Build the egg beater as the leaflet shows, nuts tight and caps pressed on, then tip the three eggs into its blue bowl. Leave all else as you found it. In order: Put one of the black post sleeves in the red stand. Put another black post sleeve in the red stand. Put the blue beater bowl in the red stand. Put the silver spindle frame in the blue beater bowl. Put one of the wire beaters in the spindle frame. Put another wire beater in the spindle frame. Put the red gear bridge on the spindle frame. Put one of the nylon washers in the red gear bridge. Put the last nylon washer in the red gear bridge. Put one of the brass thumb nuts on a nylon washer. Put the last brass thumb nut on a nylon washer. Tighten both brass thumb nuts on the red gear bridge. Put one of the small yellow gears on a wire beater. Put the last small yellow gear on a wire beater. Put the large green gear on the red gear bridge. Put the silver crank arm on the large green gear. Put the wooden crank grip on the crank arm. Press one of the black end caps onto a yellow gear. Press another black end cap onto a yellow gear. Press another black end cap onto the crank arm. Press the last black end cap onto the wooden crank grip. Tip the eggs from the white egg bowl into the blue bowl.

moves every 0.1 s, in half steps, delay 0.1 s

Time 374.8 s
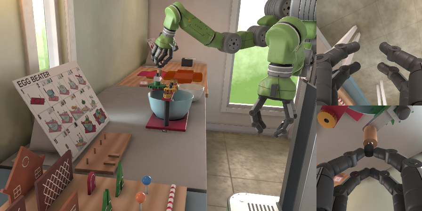C517 R507548588474592530420496441010t518487646i518513646m482506646r482495646e590522592 L587567433500600500584500446029t519522647i518478647m482478647r482522646e627529494

R517470496
R524468492
R525472493
R524476494
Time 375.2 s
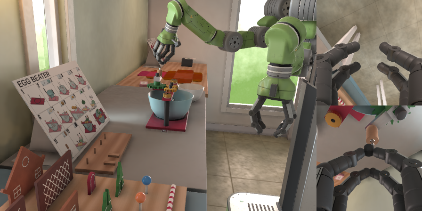C517 R510543586474592530420496440010t518487646i518513646m482506646r482495646e592520591 L587567433500600500584500446029t519522647i518478647m482478647r482522646e627529494

hold
R506494500
hold
hold
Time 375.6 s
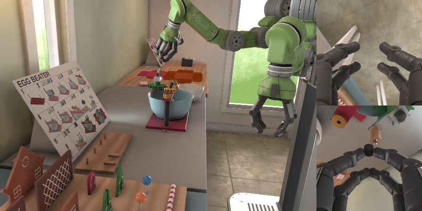C517 R512540585474592530420496441010t518487646i518513646m482506646r482495646e593519590 L587567433500600500584500446029t519522647i518478647m482478647r482522646e627529494

R492506506
R482516511
R478524513501500501500
R481524510
